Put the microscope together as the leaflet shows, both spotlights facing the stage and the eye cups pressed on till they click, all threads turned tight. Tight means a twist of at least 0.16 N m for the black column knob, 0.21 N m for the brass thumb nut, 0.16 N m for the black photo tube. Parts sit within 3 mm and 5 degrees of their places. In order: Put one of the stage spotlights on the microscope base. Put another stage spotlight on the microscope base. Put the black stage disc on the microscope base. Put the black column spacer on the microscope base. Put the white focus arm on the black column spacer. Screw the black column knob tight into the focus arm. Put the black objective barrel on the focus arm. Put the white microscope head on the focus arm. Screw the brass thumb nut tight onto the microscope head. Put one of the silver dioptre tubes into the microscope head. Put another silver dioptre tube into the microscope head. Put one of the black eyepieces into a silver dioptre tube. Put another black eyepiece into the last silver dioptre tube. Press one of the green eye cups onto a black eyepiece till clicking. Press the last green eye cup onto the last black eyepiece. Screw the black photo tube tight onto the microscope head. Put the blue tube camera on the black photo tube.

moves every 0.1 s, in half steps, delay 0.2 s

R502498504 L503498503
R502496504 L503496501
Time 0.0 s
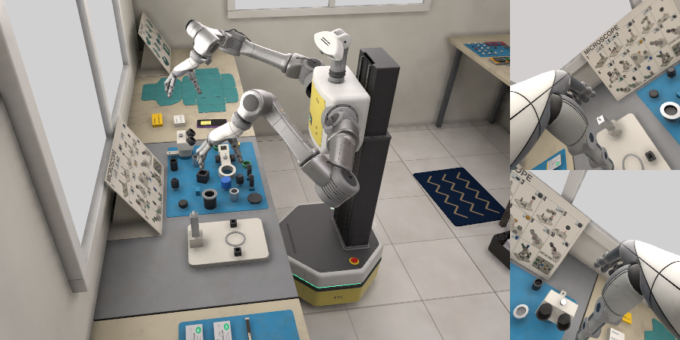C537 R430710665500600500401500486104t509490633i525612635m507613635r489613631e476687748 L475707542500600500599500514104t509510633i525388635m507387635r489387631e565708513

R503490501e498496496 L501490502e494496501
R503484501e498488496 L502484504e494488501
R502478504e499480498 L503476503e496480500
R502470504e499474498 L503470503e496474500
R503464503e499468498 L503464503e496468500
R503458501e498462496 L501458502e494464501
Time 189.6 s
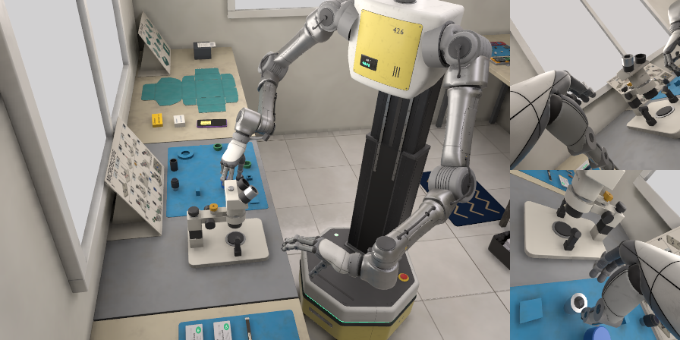C537 R483762586498600499448499415052t513517634i526585635m507585635r489543571e521692691 L536743472431567527562574476104t509510633i525388635m506387635r489387631e645700505

R503514501
hold
hold
hold
hold
R502498499
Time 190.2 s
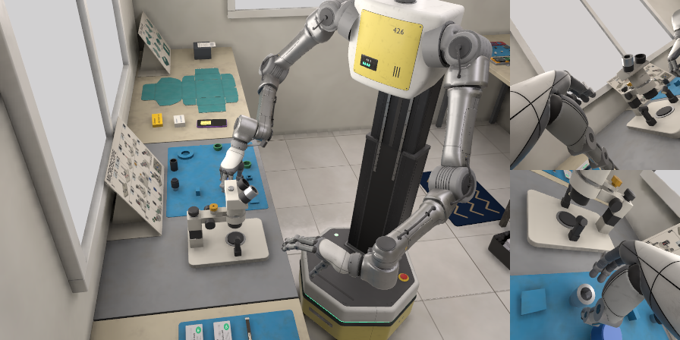C537 R482769587500600500448500414052t513517634i526585635m507585635r489543571e522693689 L536743472431567527562574476104t509510633i525388635m506387635r489387631e645700505

hold
R502498499
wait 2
R504514500t500502500i500498500m500499500
R507530501499500498500t501505500i500495500m500495500
R505532502
R503522501t501505500i500495500m500495500
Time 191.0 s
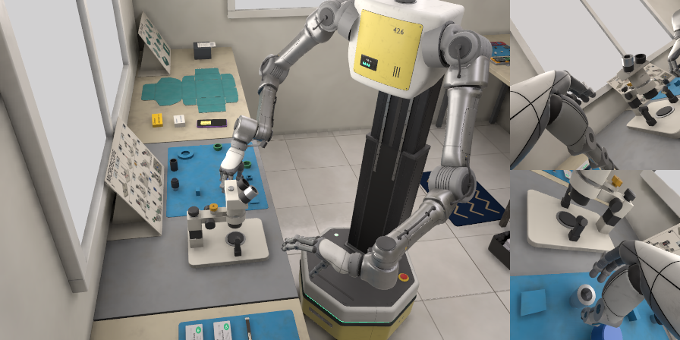C537 R482770587500600500448500414052t513517634i526584635m507585635r489543571e522694689 L536743472431567527562574476104t509510633i525388635m506387635r489387631e645700505

R503510501t501504500i500495500m500495500
R503502501t501504500i500495500m500495500
Rt501504500i500495500m500495500
Rt501504500i500495500m500495500
Rt501504500i500495500m500495500
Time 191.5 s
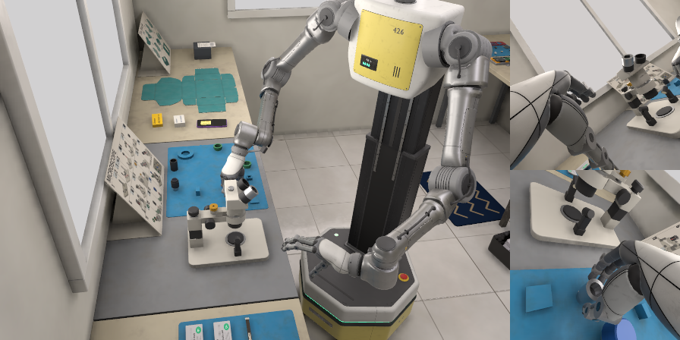C537 R483775587501600500448500414036t514524634i526576635m507577635r489543571e524696687 L536743472431567527562574476104t509510633i525388635m506387635r489387631e645700505

Rt500500499i499500500m501500500
Rt500508498i499497499m500497499r500500499
Rt501517496i499494498m500494497r500500497
Rt502522494i499490497m499490496
Rt501520495r500500497
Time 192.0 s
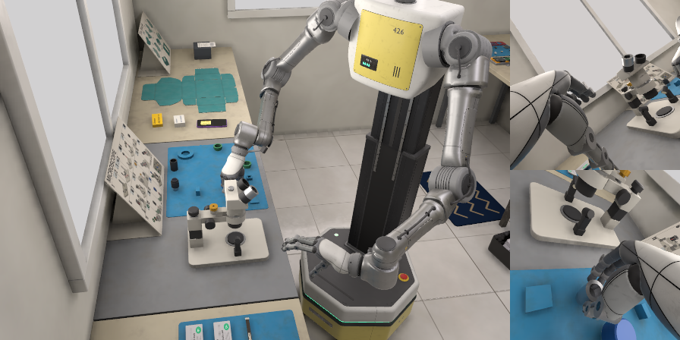C537 R483775587500600500448500414031t515526634i526573635m507574635r489543570e524696687 L536743472431567527562574476104t509510633i525388635m506387635r489387631e645700505

Rt501520495i498489498m499490497r500500497
Rt501519495r500500497
R502496499t501519495r500500497
R500482500t501519495i499489497r500501497
R501464497499502503500t501519495r500501497
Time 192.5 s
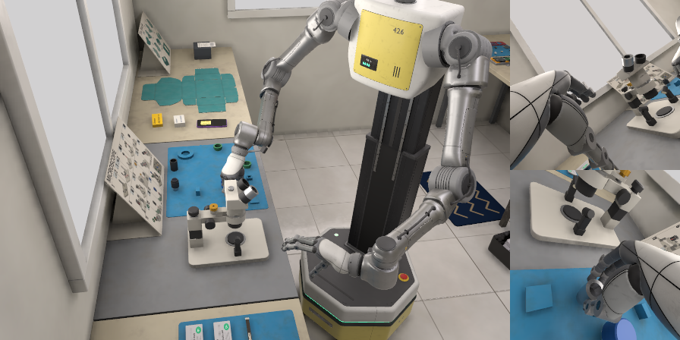C537 R483775587500600500448500414029t515528634i526572636m506573635r489543566e524696687 L536743472431567527562574476104t509510633i525388635m506387635r489387631e645700505

R508442492499504507500t501520495r500501497e498492510
R517426484497506512500t501520495i498490497r500501498e508500509
R528414473492508521500t501520495
R538410462488512529500t501520494r500502499
R544410455487514531500t501520494
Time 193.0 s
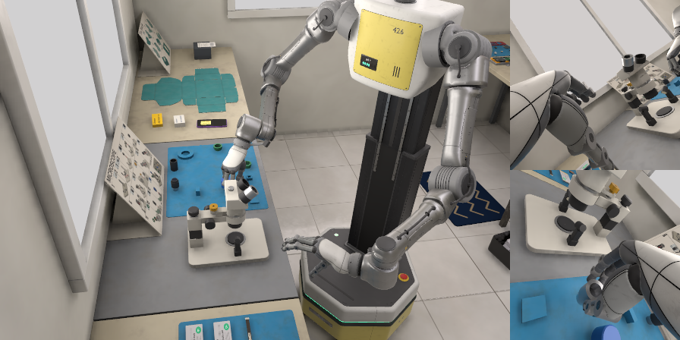C537 R484762584494600497445494416028t515528634i526572635m506573635r489545561e527697690 L536743472431567527562574476104t509510633i525388635m506387635r489387631e645700505

R548412449488514533500t501520494
R550418444488514533500t500520494e563552445
R550420439488516533500t500519494e560548433
R549424438490516533500t500519494e557544424
R552426434491514534500t500519494e553538414
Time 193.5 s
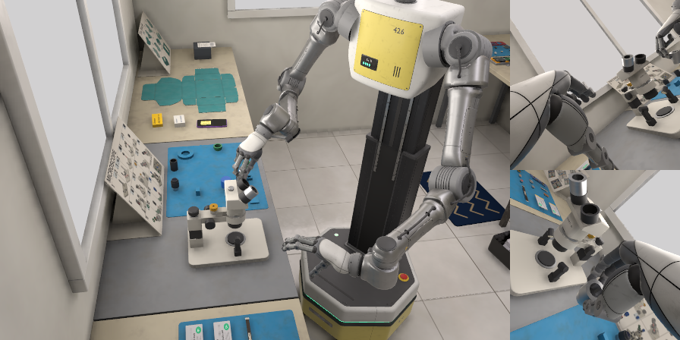C537 R494739571464593490441469426028t515528634i526572635m506573635r489547560e545710679 L536743472431567527562574476104t509510633i525388635m506387635r489387631e645700505

R551430430491514534500t500520495e546532409
R549436427491514534500t500520495e538526406
R542444425491512530500t500520495e527518406
R533456429493510525500t500520494e497506412
R512478441496506515500t500520494e466494432
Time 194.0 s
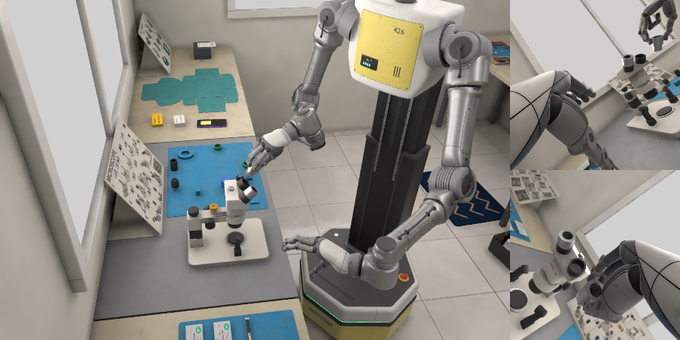C537 R506719552437577489444445437028t515528634i526572635m506573635r489547560e556718656 L536743472431567527562574476104t509510633i525388635m506387635r489387631e645700505

R492500456499502507500t500520494e464492452
R481512476499500503500t499520494
R482514493t499519494
R490508502t499519494
R497502503500500500500t499519495
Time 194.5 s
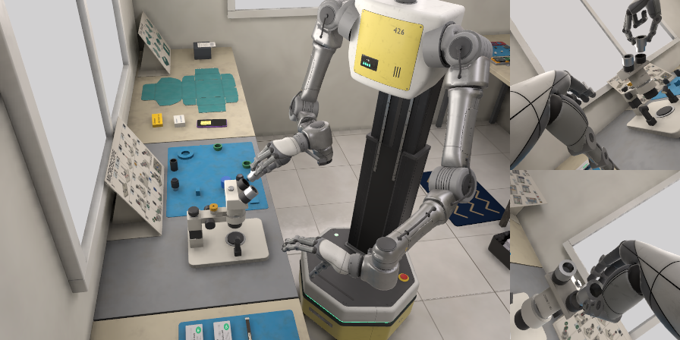C537 R505717540429569490448438441028t515528634i526572635m506573635r489547560e550716645 L536743472431567527562574476104t509510633i525388635m506387635r489387631e645700506

Rt499520495
Rt499520495
Rt499520494
Rt499520494
Rt499520494
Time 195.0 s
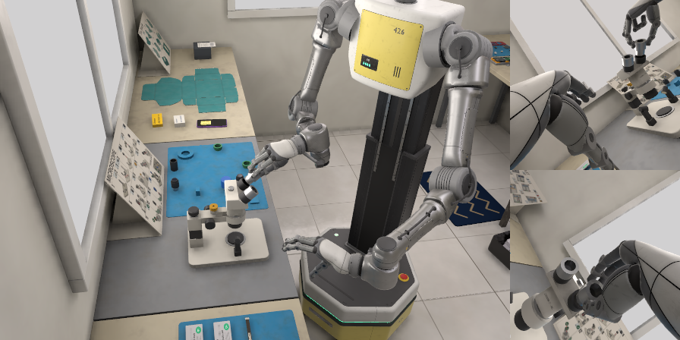C537 R504718540429569491448438441028t515528634i526572635m506573635r489547560e550716645 L536743472431567527562574476104t509510633i525388635m506387635r489387631e645700505

R500498504t498519494
Rt498519494
Rt498519494
Rt498520495
Rt498519495
R499500503t498519495m501490497
R496502502t498520494
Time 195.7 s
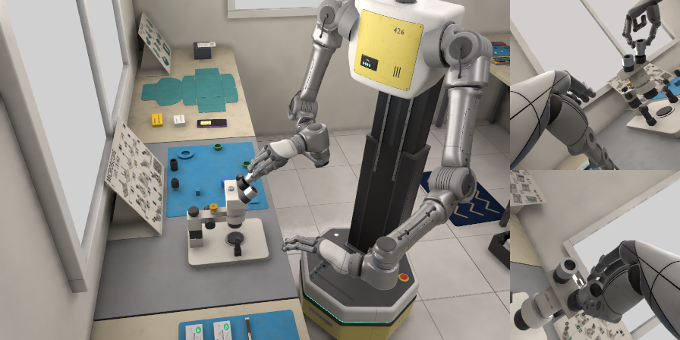C537 R504718540429569490448438441028t515528634i526572635m506573635r489547560e550716646 L536743472431567527562574476104t509510633i525388635m506387635r489387631e645700505

R496504500498498501500t498520494
R496504500t498520494
R496504502t498520494
R495502504t498520494
R497502503t498520494
